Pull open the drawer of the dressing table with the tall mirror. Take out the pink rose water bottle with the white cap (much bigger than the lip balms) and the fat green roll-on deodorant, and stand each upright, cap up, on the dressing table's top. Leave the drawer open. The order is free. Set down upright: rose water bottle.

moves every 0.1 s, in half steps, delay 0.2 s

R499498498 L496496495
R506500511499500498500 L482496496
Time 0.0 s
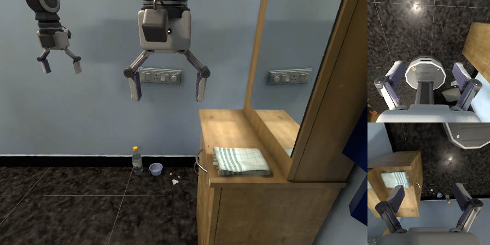C529 R497537331500600500400500500096e543421314 L398550425500600500600500500096e368454365

R514504533498500494460 L456496496
R524512562497500491460 L433498496
R528520581495500487460 L419500499
R529526594495498485460 L423498497
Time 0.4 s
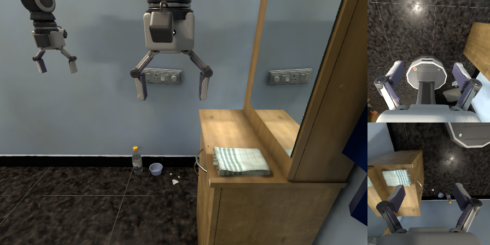C529 R498537334501600499400501500094e540419320 L394550425500600500600500500096e367451366

R525530595496498482469 L437496496
R521534596498500482500 L460496495
R518538595502500480500 L482496496
R515542597504500480500 L496496495
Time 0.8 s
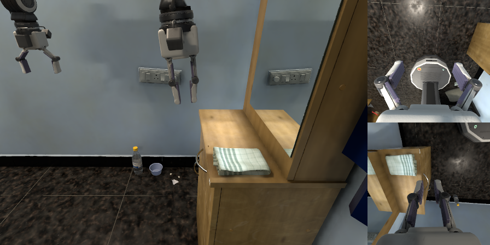C529 R505544355513599495401513499023e519413348 L378550425500600500600500500096e361442370

R512544595505500479500
R509544592506500481500
R507544587506498481500
R504538573507498483500
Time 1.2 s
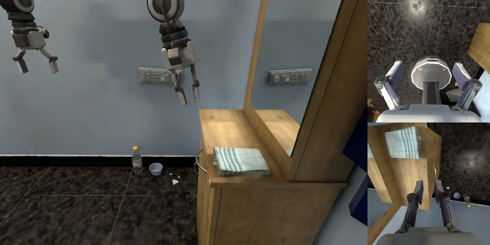C529 R508552372525597496403525499023e498421364 L377550425500600500600500500096e360441370

R504526554506500487500
R504514530504500492500
R503504509
hold
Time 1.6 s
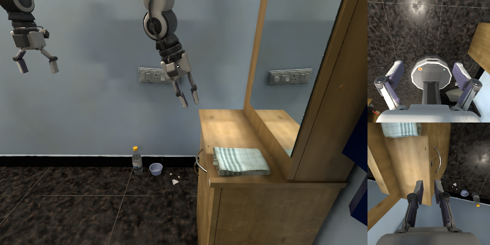C529 R508561389536593499407536500023e485433370 L377550425500600500600500500096e360441370

R501496496 L497498497
hold
L497498497
hold
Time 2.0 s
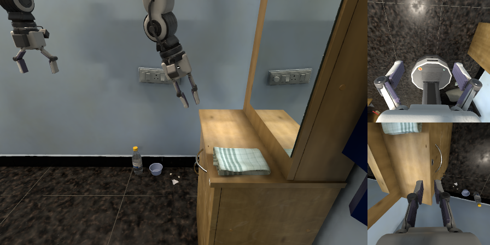C529 R509561390537593500407537500023e484434371 L377550425500600500600500500096e360441370

R500496494
R499494492
hold
hold
hold
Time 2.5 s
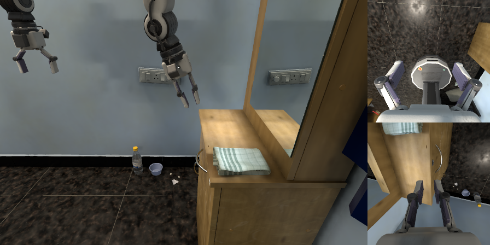C529 R509561390537593500407537500023e484434371 L377550425500600499600500500096e360441370

R499500496 L499500496
R499506496e496514501 L499506496e498520501
R499518496e496526501 L497518497e498530501
R497532497e496540501 L497532497e497546499
R497544497e494550502 L497544499e497558499
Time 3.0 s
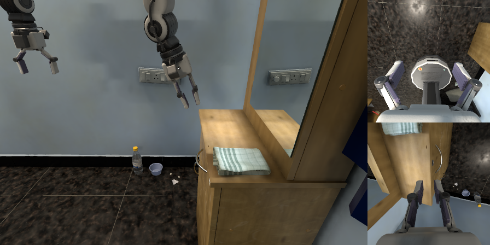C529 R509562390537593500407537500023e484434371 L377551425500600500600500500096e360442370

R499550496e494556502 L499550498e497564499
R498542494e496550501 L499544496e497556499
R499532496e498540501 L499536496e498546501
R499536496502500499500e498544501 L497536497e498550501
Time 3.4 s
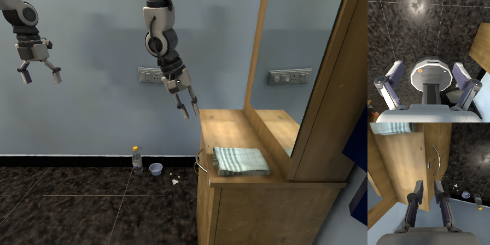C529 R509572389537593499407537500023e484443371 L377561425500600499600500500096e359451370

R499538496e498548501 L499538496e497552499
R497538497e496544501 L499538496e497550499
R497534497e496542501 L499536498e497548499
R499534496e498542501 L497536497e498548501
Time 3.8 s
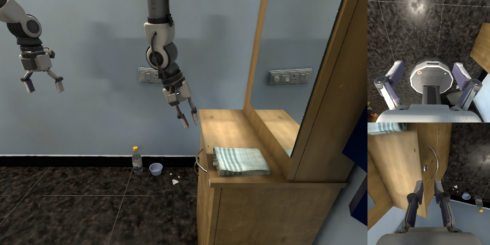C529 R509580390537593500407537500023e484452371 L377569425500600500600500500096e359459370

R499536496e498544501 L497536497e498550501
R499536496e498544501 L497536497e498548501
R499540496e496548501 L499540498e497554499
R499534496e498542501 L499534498e497548499
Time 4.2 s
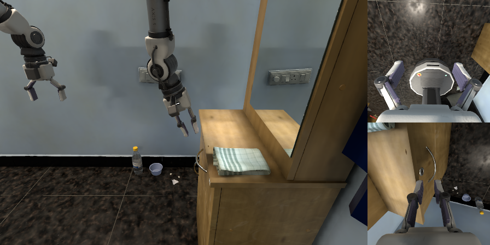C529 R509588389537593500407537500023e484459371 L377577425500600499600500500096e359467370

R499532496e498540501 L499534496e497546499
R499530496e498538501 L497532499e498544501
R499536496e498546501 L499538496e498550501
R499538496e498546501 L499538498e498550501
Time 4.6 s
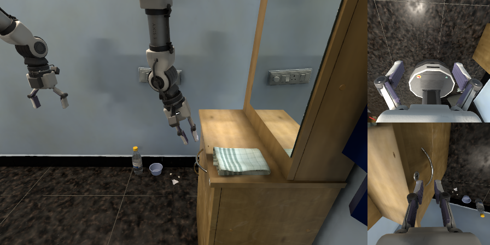C529 R509595390537593500407537500023e484467371 L377585425500600499600500500096e359475370

R499532496e498540501 L499532496e500542500
R499522496e500530500 L497522497e500532500
hold
hold
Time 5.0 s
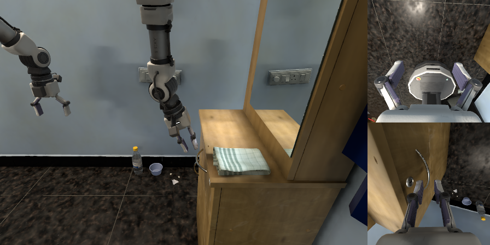C529 R509603389537593500407537500023e484475371 L377592425500600500600500500096e359483370

L499496498
hold
hold
R504516499499500498500
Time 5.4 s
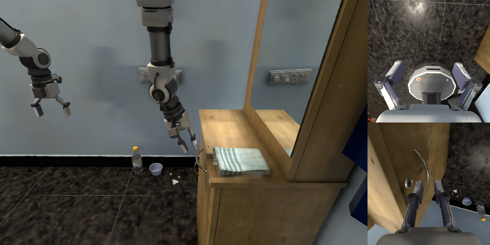C529 R509603389537593500407537500023e484476371 L377593425500600500600500500096e360484370

R511532500
R515540499
R515536499
R514532497
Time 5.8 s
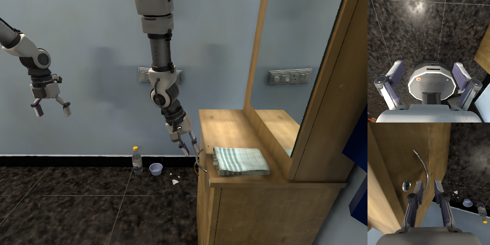C529 R511608390538593499407538500023e484480371 L377593425500600500600500500096e360484370

R511528496
R509524497
R508520497
R506512498
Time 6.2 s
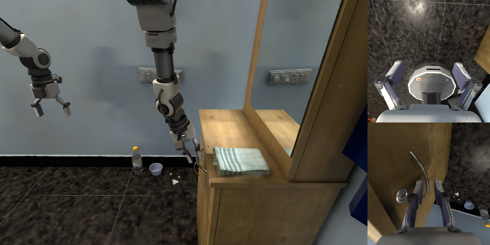C529 R514615390538593499407538500023e484488370 L377593425500600500600500500096e360484370

R503506497
hold
R499498496
R499498496500500500477
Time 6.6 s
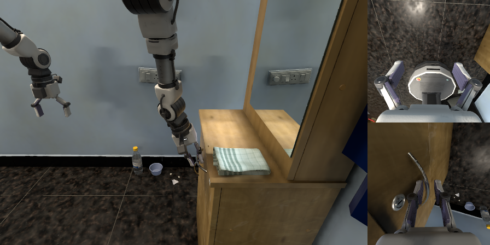C529 R515618390538593500407538500023e485491369 L377593425500600500600500500096e360484370

hold
hold
R495498498
hold
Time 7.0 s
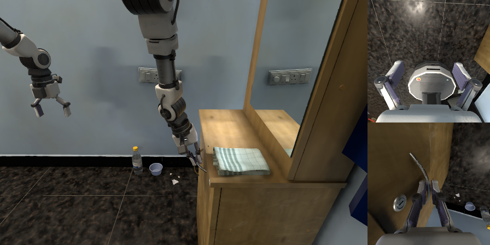C529 R515618390538593499407538500006e485492369 L377593425500600500600500500096e360484370

hold
hold
hold
R471498497
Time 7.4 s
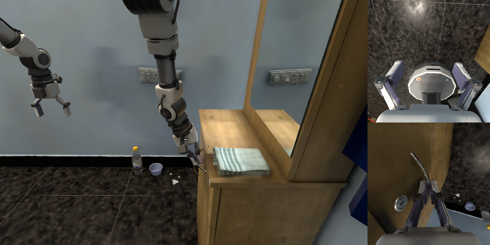C529 R515618390538593499407538500006e485492369 L377593425500600500600500500096e360484370

R444498496
R416498497
R406498497
R402498498
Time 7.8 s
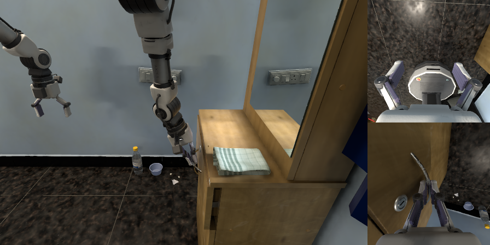C529 R511618390538592499408538500006e482491370 L378593425500600499600500500096e359484370

R400498499
R400498499
R400498499
R400498499
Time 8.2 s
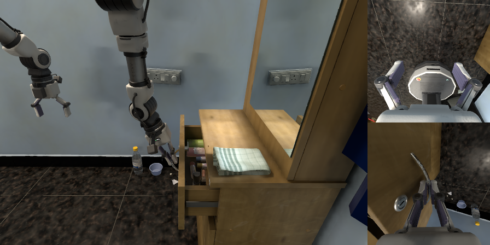C529 R494618390538592499408538500006e469490373 L377593425500600499600500500096e359484370

R400498499
R402498498
R404498499
R419498499
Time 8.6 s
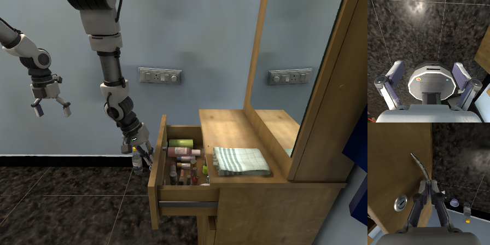C529 R473618390538592499408538500006e454490374 L377593425500600499600500500096e360484370

R438498498
R464498500
R481498500
hold
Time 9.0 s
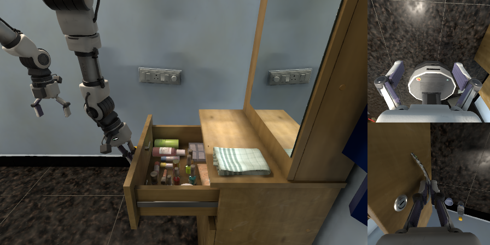C529 R459618390538592499408538500006e442490373 L377593425500600499600500500096e360484370

hold
hold
hold
hold
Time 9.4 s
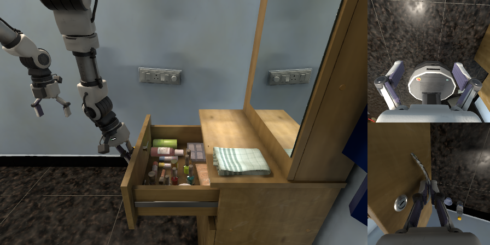C529 R458618390538592499408538500006e441490373 L377593425500600500600500500096e360484370

hold
hold
hold
R496498499503500501518
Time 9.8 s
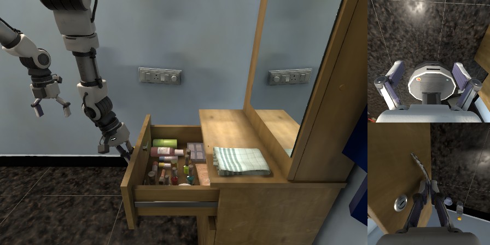C529 R458618390538592499407538500006e441490373 L377593425500600500600500500096e360484370

hold
hold
hold
R497494497
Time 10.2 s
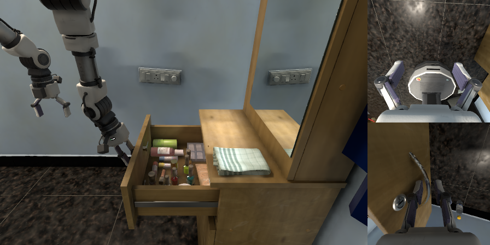C529 R458618390538593499407538500025e441490373 L377593425500600499600500500096e359484370

R489476498
R478454497502500499500
R473442497510506499500
R477446495517510500500
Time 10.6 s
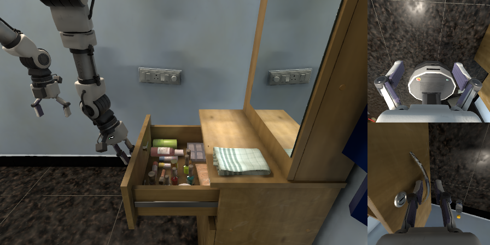C529 R456615390537593500407537500025e440488373 L377593425500600499600500500096e360484370

R485454493520512504500
R490460489519514506500
R491464486518516509500
R495466485517516511500
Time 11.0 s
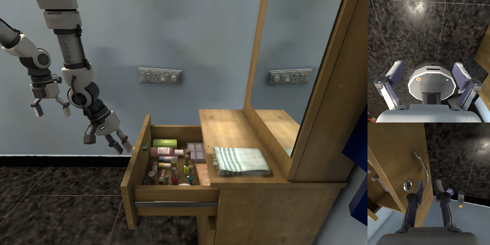C529 R452605389537593508407536510025e434477373 L377593425500600499600500500096e360484370

R501468485515516512500
R505468485515516512500
R509468488513516514500
R510468492512516517500
